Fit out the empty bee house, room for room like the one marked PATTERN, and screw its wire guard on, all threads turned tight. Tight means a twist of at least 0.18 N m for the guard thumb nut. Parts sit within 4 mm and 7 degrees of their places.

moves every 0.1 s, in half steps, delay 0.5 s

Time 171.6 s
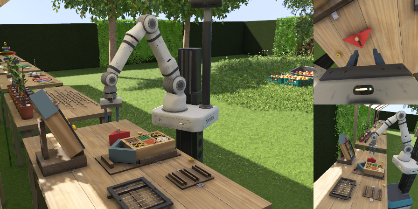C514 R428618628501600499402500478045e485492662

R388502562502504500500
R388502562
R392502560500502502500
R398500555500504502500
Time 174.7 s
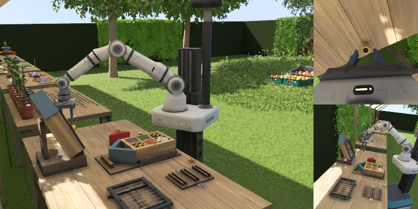C514 R363630664500600500401500485045e443525676

R500500500500500500460
R500500500500500500460
R500500500500500500460
R500498500500500500467
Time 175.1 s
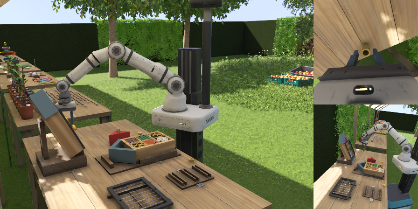C514 R363632664500600500401500485045e442527676

hold
hold
R500500500
hold
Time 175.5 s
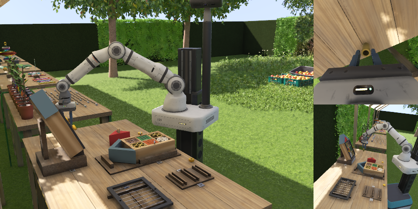C514 R363632664500600500401500485027e442527676

hold
R502480498
R506460497
R519442488
R536438477500498500500
R564436462
R587442450500498500500
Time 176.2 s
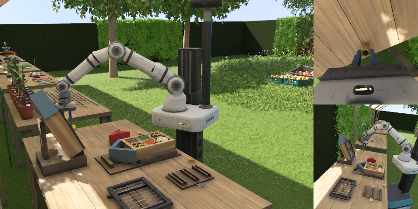C514 R363632664500600500401500485027e442526676

R600452441500498500500
R604464438500496498500
R609474436
R611480436500498498500
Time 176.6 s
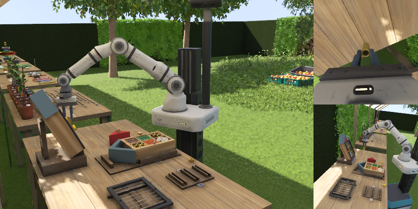C514 R369620660500600500401500485027e451515674

R611486436500496498500
R609490436
R609492434498496500500
R611494434498496500500
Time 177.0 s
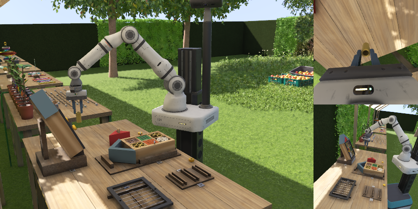C514 R390611648500600500402500483027e467501669

R611494434500496498500
R609496434500496498500
R611496434
R611494434498498498500
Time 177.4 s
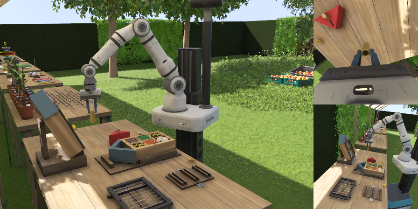C514 R414608634500600500402500480027e482493666

R609494434498496498500
R609496434
R609496434500496500500
R609496434
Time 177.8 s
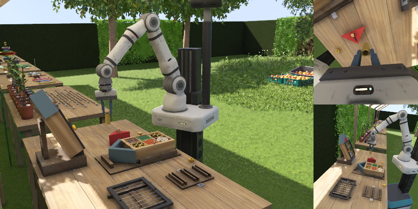C514 R441607618500600500403500477027e495488663

R605496436498498498500
R598496441498498498500
R585498448
R575500453500498498500
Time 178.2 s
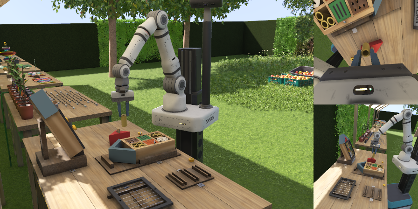C514 R464606605500600500403500475027e505486660

R558510461
R543520472
R523526486
R507524495
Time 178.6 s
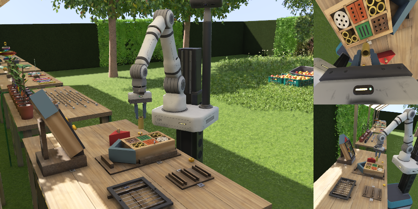C514 R485605593500600500404500474027e512486657

R500514500
hold
R500500500
hold
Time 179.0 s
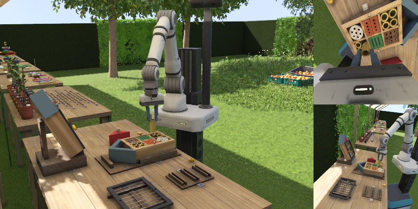C514 R495608587501600500404501473027e514487652

hold
hold
hold
hold
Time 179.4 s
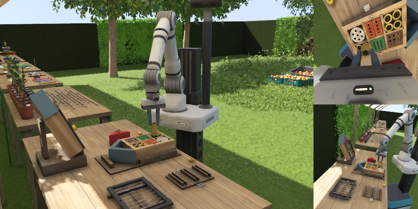C514 R495611587501600500404501473027e514488650

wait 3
R501506510482498504500
R504512518465498509500
R506512521465500509500
R503510512477502506500
R501510508490500503500
R503504510498500500500
